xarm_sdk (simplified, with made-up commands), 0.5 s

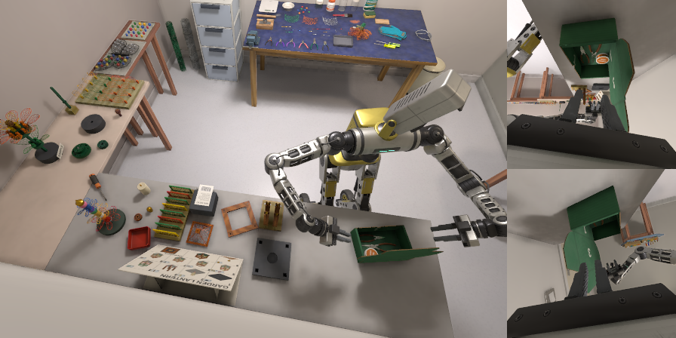R 453 -239 195, 25 87 -42, -96 28 0, 14. L 476 112 221, -11 -77 -62, 94 -28 19, 34. Base. Camera 685 -630 1232, -50 2 -86, 8 100 -2
right.set_servo_cartesian([452.7, -239.0, 194.7, 179.9, 65.1, -106.4])
right.set_gripper_position(110)
left.set_servo_cartesian([476.4, 112.5, 221.1, 162.7, 49.3, 59.9])
left.set_gripper_position(263)
base.move(0.0, 0.0, 0.0)

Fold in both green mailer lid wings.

right.set_servo_cartesian([498.5, -243.8, 192.5, 179.9, 65.1, -106.4])
left.set_servo_cartesian([526.7, 119.7, 232.3, 178.8, 64.1, 86.5])
base.move(-0.1, 0.0, 0.0)
